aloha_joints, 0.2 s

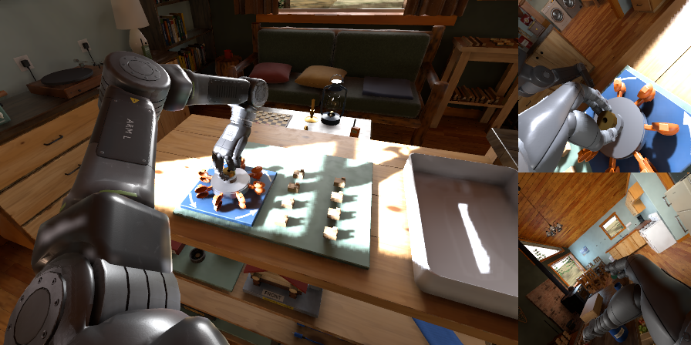R joints 30 132 23 130 -118 77 -21, 362 -352 601, 100 3 -9, 5 -97 23, 96, tips 15 -12 123, 21 106 124, 4 106 125, -13 107 122, -28 104 102. L joints -56 119 33 66 122 -106 -172, 358 545 89, 0 1 -100, 97 25 0, 26, tips 17 -28 125, 24 -68 126, 6 -70 126, -10 -43 56, -22 -42 51. Torso joints 273. Base. Head 49 38. Camera 74 67 533, 49 59 -64, 75 -66 -4
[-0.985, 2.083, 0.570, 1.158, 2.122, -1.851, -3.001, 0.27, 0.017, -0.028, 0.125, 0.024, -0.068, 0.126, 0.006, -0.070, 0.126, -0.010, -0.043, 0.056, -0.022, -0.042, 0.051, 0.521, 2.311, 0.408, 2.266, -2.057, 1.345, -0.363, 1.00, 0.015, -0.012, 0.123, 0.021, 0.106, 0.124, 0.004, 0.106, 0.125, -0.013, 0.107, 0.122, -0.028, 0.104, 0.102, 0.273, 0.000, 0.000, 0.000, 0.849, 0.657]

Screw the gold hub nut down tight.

[-1.038, 2.050, 0.698, 1.185, 2.026, -1.896, -3.004, 0.12, 0.012, -0.040, 0.121, 0.023, -0.059, 0.124, 0.006, -0.063, 0.124, -0.010, -0.043, 0.056, -0.022, -0.042, 0.051, 0.521, 2.309, 0.407, 2.265, -2.059, 1.344, -0.364, 1.00, 0.015, -0.012, 0.123, 0.021, 0.106, 0.124, 0.004, 0.106, 0.125, -0.013, 0.107, 0.122, -0.028, 0.104, 0.102, 0.273, 0.000, 0.000, 0.000, 0.847, 0.657]
